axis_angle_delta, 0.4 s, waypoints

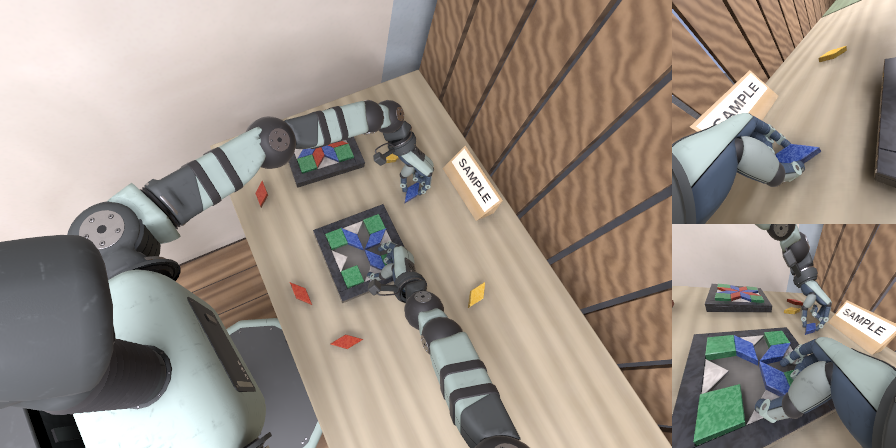R 459 32 35, -32 50 -80, 84 54 0, 37, tips 13 4 104, 13 69 105, 6 37 61, -8 34 54. L 643 132 15, -28 -25 -93, -68 73 0, 13, tips 13 -21 104, 13 -57 105, 6 -38 53, -8 -36 47. Base. Camera 234 -135 906, 21 31 -93, 83 -56 0

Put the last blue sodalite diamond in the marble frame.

right position: -0.1 -0.2 0.2; rotation: -0.25 0.21 -0.95 0.7; gripper: 3.3; thumb: -0.2 0.4 0.1; index: 0.0 0.0 0.0; middle: 0.0 0.0 0.0; ring: 0.0 0.0 0.1
left position: -1.0 -0.6 1.5; rotation: -0.73 -0.68 0.04 0.5; gripper: 0.0; thumb: 0.1 -1.0 -0.3; index: 0.2 1.0 -0.3; middle: 0.0 0.1 0.0; ring: 0.0 0.1 0.1
base: 0.0 0.0 0.0
